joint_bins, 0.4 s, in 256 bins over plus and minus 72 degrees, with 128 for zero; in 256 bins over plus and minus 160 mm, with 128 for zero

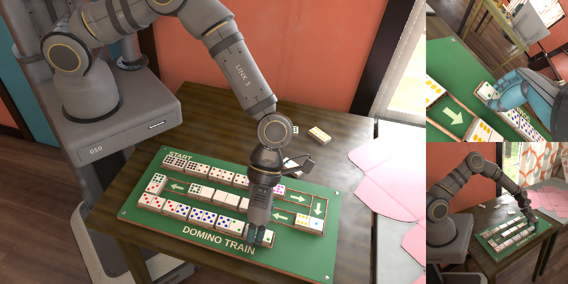R joints -54 56 -32 87 -16 42 101, 527 161 31, 0 0 -100, 60 -80 0, 23, tips 13 22 105, 17 57 106, 4 58 105. Torso joints 503. Base. Camera 768 -93 637, -60 37 -71, 54 84 -2

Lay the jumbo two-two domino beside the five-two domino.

123 131 121 128 138 127 122 84 127 116 131 128 137 130 129 133 129 129 128 128 128
